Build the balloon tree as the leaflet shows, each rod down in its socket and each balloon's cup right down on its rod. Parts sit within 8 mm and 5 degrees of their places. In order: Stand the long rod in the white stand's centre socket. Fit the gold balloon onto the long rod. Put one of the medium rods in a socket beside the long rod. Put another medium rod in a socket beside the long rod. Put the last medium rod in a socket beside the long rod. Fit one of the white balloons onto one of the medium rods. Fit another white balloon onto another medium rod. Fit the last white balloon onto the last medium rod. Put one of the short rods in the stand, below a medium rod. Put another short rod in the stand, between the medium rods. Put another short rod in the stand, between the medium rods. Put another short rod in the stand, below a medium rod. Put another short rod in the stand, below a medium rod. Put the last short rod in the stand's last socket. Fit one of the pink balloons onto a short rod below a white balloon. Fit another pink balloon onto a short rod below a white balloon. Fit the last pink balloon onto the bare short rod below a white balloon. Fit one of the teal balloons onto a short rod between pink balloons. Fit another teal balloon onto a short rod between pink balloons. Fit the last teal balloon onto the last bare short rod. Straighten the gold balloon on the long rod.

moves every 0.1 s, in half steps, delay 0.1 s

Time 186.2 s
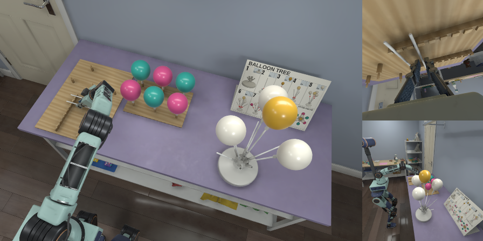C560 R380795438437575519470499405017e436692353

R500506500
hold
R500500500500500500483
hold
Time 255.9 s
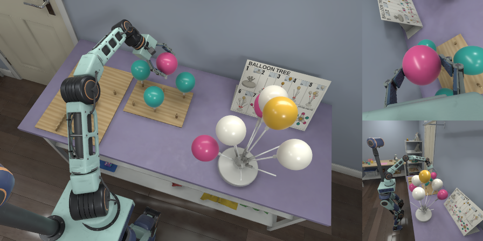C560 R496732459564577507462540416099e428667371

R539416437497504507500e529438452
R542420433498504509500
R542424431496504509500
R543428429495504507500
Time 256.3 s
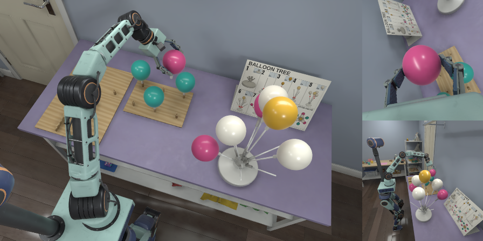C560 R505714444559581505458536417099e434653359

R543430429497504507500
R545430426497506507500
R546432424498506509500
R546434424498504509500
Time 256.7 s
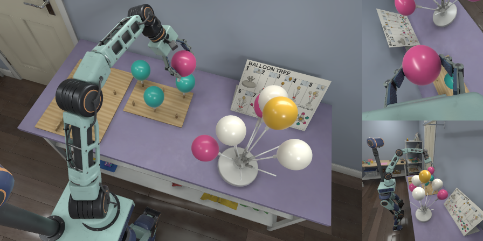C560 R514698428555584502454532417099e439644348

R548434423499504506500
R548434423499504506500
R548436421499504506500
R548438421499504506500
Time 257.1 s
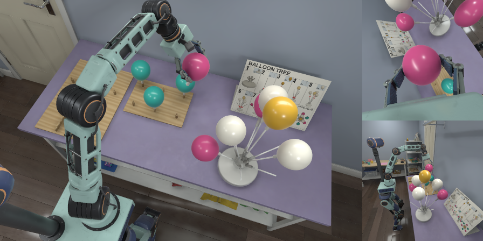C560 R525684412550587500450529418099e443638338

R548436420499504504500
R546440424501504504500
R548442421501504504500
R550444419501504506500
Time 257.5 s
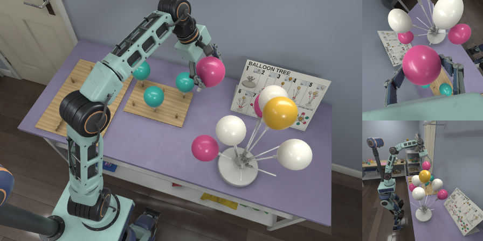C560 R535670394546589499446527420099e448635331

R551446417501504504500
R551450417503504504500
R553454414503504504500
R554460412505504503500
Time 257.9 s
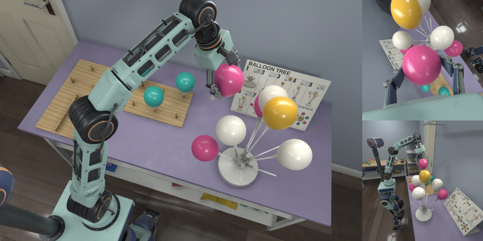C560 R546659376543590500443527422099e453634326

R556468412504504501500
R556474408504504501500
R557484407507502503500
R559496407509502502500
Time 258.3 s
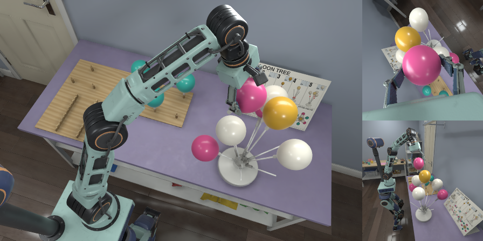C560 R558652356541591503441528425099e461634322

R559504405508502500500
R557516407508502500500
R556526410509502502500
R557536414509502502500
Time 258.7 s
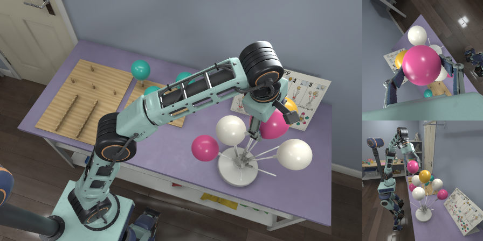C560 R570654335539592509439533427099e468635315

R557544416508502500500
R556550420510502500500
R557556424511500502500
R557564428513500502500
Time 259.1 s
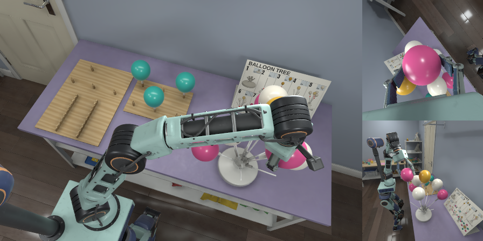C560 R583664317537591516438537431099e476637309

R557570434513500502500
R556576442512500500500
R558580450514498499500
R558584464516498501500
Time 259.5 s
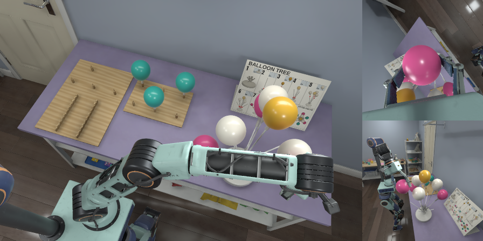C560 R595680303536590525438543434099e486642302

R557588477516498501500
R556592495516498499500
R554594508518498499500
R552590527518498501500
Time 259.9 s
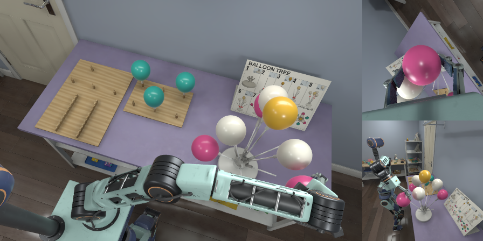C560 R607700299534586537439550439099e498652296

R549586542518498501500
R540574547516498499500
R529556545514498497500
R519536535510498498500
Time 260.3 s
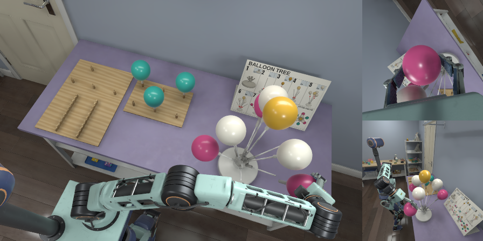C560 R617718308533581549440558445099e507662293

R511522524506500499500
R504510511
hold
hold
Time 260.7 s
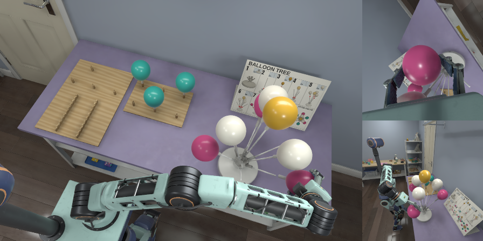C560 R619722312533579552441560447099e509665294

hold
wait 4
R500508502500500502500
R498516502503500504500
R496518503503500504500
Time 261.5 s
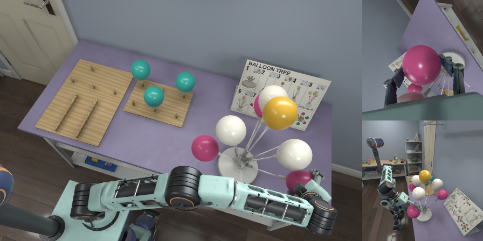C560 R619723312533579552440560447099e510666294

R494514503
R493514507500500502500
R492516512
R490518514
